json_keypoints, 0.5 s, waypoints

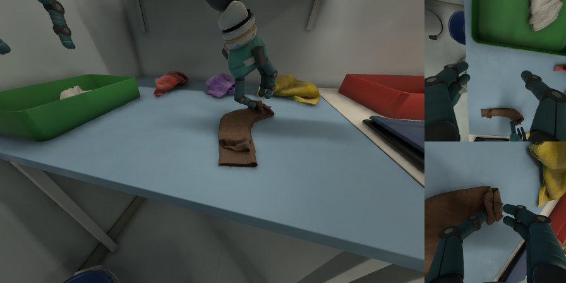R 492 -273 51, 10 -52 -85, 16 -84 52, 27, tips 0 -23 145, 12 21 147, -12 21 147. L 560 152 176, 1 0 -100, 87 -50 1, 90, tips 0 54 145, 12 -53 147, -12 -53 147. Base. Head -20 35. Camera 182 -30 175, 77 -28 -58, -34 -94 0
{"right": {"points": [480.6, -211.5, 153.0, 488.5, -253.9, 38.6, 495.8, -292.9, 63.0], "thumb": [0.0, -22.7, 145.4], "index": [11.5, 21.0, 146.7], "middle": [-11.5, 21.0, 146.6]}, "left": {"points": [558.8, 151.5, 295.6, 607.7, 124.4, 176.1, 512.4, 178.9, 175.2], "thumb": [0.0, 54.1, 145.4], "index": [11.5, -53.0, 146.8], "middle": [-11.5, -52.5, 146.6]}, "base": [0.0, 0.0, 0.000], "head": [-0.349, 0.619]}

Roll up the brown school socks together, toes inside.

{"right": {"points": [490.4, -264.9, 179.3, 490.4, -266.1, 57.0, 498.8, -311.1, 66.4], "thumb": [0.0, -22.6, 145.4], "index": [11.5, 20.6, 146.5], "middle": [-11.5, 21.4, 146.5]}, "left": {"points": [558.9, 151.4, 295.5, 608.0, 124.3, 175.9, 512.4, 179.0, 175.0], "thumb": [0.0, 54.4, 145.4], "index": [11.5, -53.5, 146.7], "middle": [-11.5, -52.9, 146.6]}, "base": [0.2, 0.0, 0.000]}
